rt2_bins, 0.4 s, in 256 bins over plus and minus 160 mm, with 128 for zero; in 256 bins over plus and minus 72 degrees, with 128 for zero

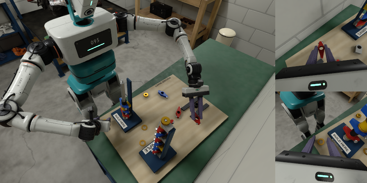R 356 -145 40, -47 47 -75, 71 71 0, 51. L 699 231 90, 57 -35 -74, -53 -85 -1, 29. Base. Camera 832 -311 835, -49 43 -76, 66 76 1

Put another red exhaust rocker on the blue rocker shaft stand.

0 128 128 128 128 128 128 152 63 112 118 128 129 148 254 128 128 128
